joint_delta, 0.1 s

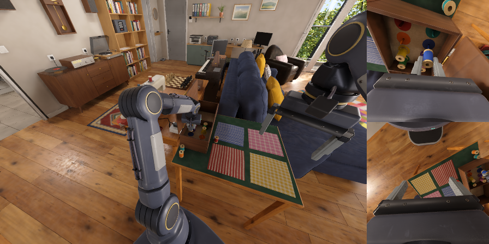R joints -57 30 -17 51 -7 113 39, 377 11 438, 0 0 -100, 0 100 0, 110. L joints 18 18 -1 96 -33 43 32, 494 433 144, 28 19 -94, -56 83 0, 27. Torso joints 403. Base. Head 44 40. Camera 33 60 686, 55 53 -65, 70 -72 0

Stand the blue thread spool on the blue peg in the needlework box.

L502505497504497490502495
